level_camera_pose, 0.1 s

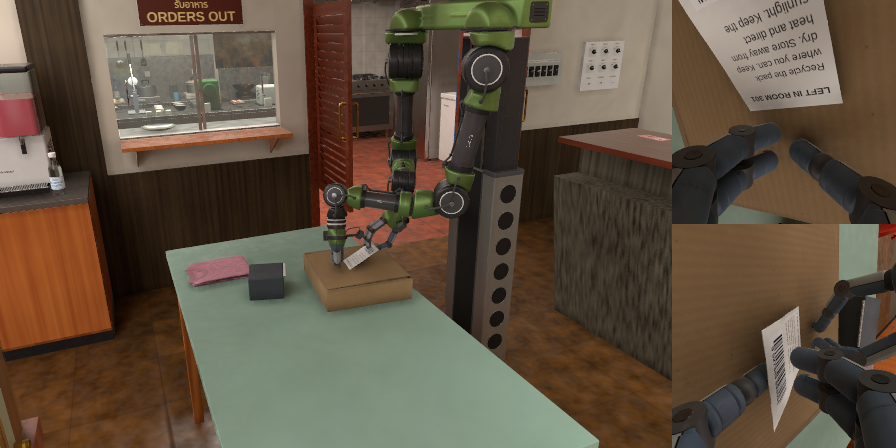R 103 673 1636, -68 70 -21, -67 -71 -20, 11, tips 0 -15 146, 12 13 146, -12 14 147. L -10 711 1607, 0 90 43, -1 43 -90, 7, tips 0 13 146, 12 -11 147, -12 -11 147. Base. Camera 805, -1 34 94, 100 2 0
R526668659432570479433429480011t500500500i500500500m500500500 L498678652500590543499543410007t500500500i500500500m500500500 B500500500

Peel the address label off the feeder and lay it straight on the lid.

R526669659433571479432430480012i500501500 L498678652501590543499543410013t500506502
